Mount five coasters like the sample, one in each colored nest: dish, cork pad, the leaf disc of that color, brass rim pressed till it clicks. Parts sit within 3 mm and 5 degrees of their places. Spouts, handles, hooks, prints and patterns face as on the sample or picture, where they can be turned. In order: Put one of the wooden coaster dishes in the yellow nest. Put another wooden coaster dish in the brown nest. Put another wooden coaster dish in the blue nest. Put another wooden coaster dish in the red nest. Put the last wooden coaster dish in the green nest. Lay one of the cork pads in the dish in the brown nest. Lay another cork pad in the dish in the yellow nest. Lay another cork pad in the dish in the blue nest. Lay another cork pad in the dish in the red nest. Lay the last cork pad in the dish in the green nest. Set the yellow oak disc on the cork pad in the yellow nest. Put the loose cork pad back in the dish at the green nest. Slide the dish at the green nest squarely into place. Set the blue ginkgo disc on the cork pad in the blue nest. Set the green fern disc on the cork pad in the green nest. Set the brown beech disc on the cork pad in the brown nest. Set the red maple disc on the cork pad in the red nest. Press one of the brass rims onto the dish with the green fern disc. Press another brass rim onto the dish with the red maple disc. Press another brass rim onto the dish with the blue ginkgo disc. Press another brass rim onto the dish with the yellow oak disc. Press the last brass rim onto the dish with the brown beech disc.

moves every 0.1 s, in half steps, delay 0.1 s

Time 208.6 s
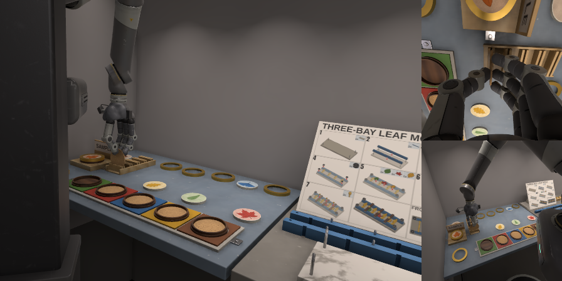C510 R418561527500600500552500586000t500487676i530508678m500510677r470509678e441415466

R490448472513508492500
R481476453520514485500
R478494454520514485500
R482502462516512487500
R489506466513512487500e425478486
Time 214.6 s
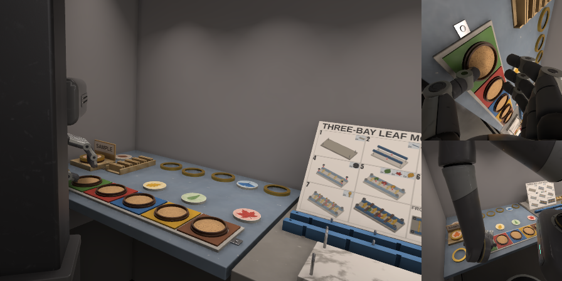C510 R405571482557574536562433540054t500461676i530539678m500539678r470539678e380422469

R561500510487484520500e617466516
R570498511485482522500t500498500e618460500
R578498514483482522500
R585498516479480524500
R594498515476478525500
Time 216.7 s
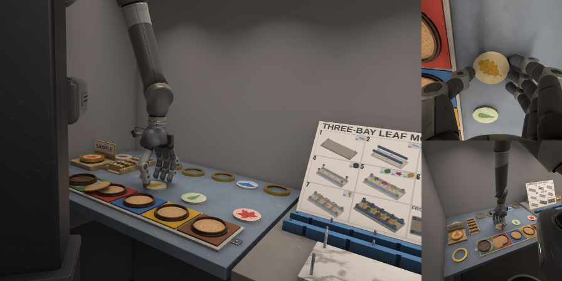C510 R460578492500600500549500587061t500457676i530541678m500541678r470541678e429417471

R500514500i500498500m500499500r500498500
R499510502t500502500m500498500
R500506500t500509500i500491500m500491500r500491500
Rt500512500i500489500m500488500r500488500
Ri500495500r500494500
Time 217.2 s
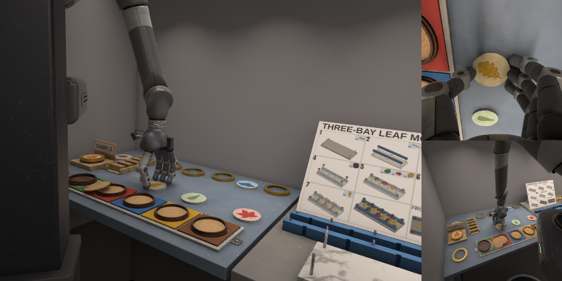C510 R460580492501600500549500587056t500460676i530535678m500539678r470535678e430418472

R498506499499500502500t500506500i500495500m500495500r500495500
Rt500506498i500498499m500497499r500499499
Rt500511496i500495498m500493498r500496498
Rt500517495i500493498m500490498r500493498
hold
R498494499
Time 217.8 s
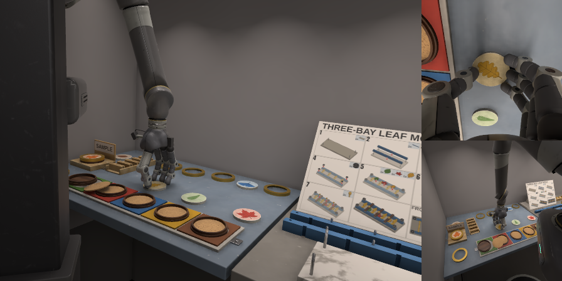C510 R460580492500600500549500587051t500464676i530530678m500538678r470530678e430418471

R499478497500502500500
R505456489500516500500
R508444477500530500500
R515458464500548500500
R518482455499562502500e488490492
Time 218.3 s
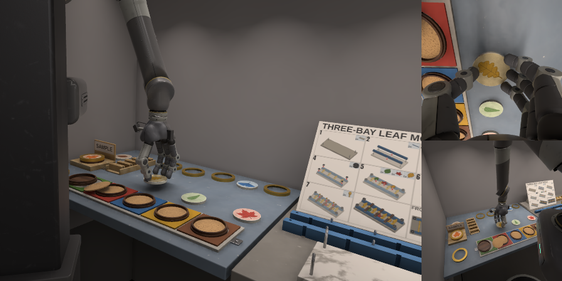C510 R461570488500600501563499578051t500464676i530530678m500538678r470531678e425411467

R521498451499568502500e492502502
R519500450500570500500e489504505
R515500460498554499500e495502504
R510500475498532499500e502502501
R507500483500522500500e503500499
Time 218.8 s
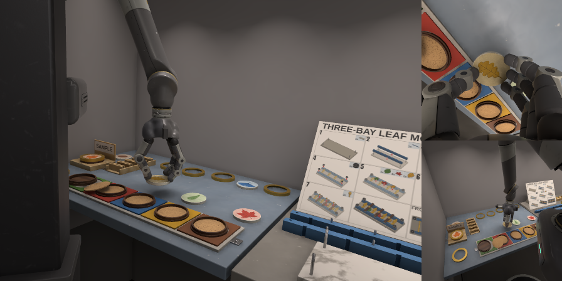C510 R466569476500600500595500531051t500464676i530530678m500538678r470531678e424411467

R506500484500520500500e495504504
R505500482497522501500e478514514
R503502481497522501500e438540535
R504502486500518500500e408558547
R504498498e434544530
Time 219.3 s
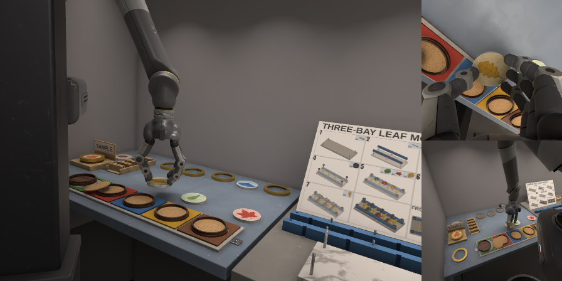C510 R468569471499600499599501510051t500464676i530530678m500538678r470531678e413418473

R502498501501502498500e476516510
R503500499e496502502
hold
hold
R503498499503502499500
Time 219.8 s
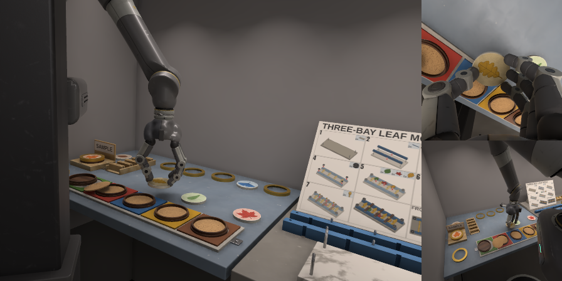C510 R468569471500600500600500508051t500464676i530530678m500538678r470531678e410420475

R509496501506508499500
R518496505509514497500
R523498508512518496500
R530496506513526495500
R538496501514532493500
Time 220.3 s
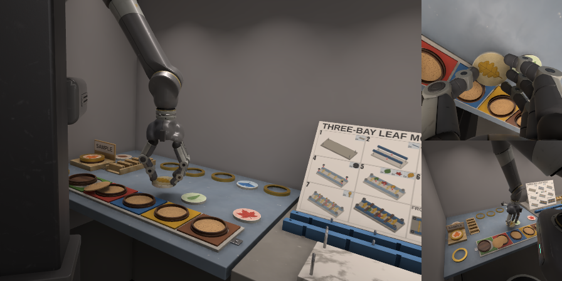C510 R473569473503600508600497495051t500464676i530530678m500538678r470531678e415418473

R545496494516538491500
R552494487516542491500e547484484
R553494475512546489500e561474474
R552494463508550491500e562474469
R546496449504554493500e565474464
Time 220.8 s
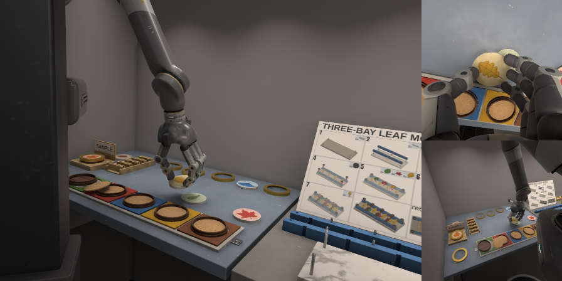C510 R486567469517597516589492456051t500464676i530530678m500538678r470531678e429413468

R537498441502554497500e568474456
R526498436500554500500e569470448
R514498432498554503500e571470442
R500500432497552508500e570472436
R488504436497550512500e570476432
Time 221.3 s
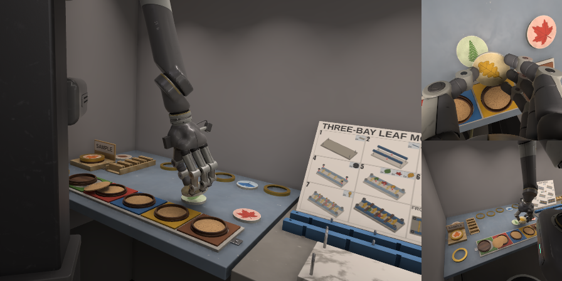C510 R494567451523597506555492417051t500464676i530530678m500538678r470531678e448406453

R478504447497546515500e568480428
R471504457500542517500e564484427
R469506467500538517500e559492431
R468508476502534516500e554498438
R470510484504526515500e546502446
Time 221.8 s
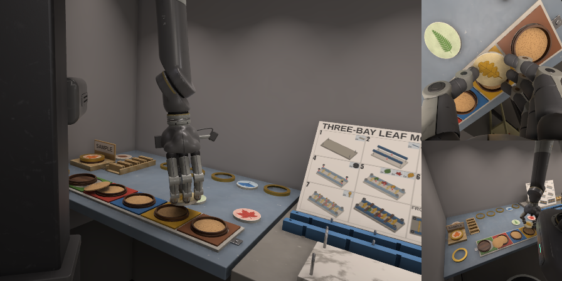C510 R487568438510599498517496402051t500464676i530530678m500538678r470531678e464402435

R475512490505520513500e541508457
R482514495503516509500
R489514498503510507500
R494510498
R498502499
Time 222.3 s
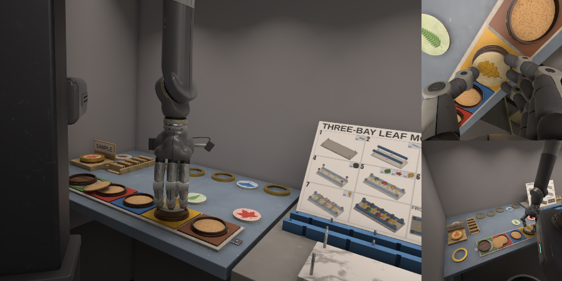C510 R481572436501600500502500400051t500464676i530530678m500538678r470531678e471405430

hold
hold
R501504498499502502500
R503508495
R502512497
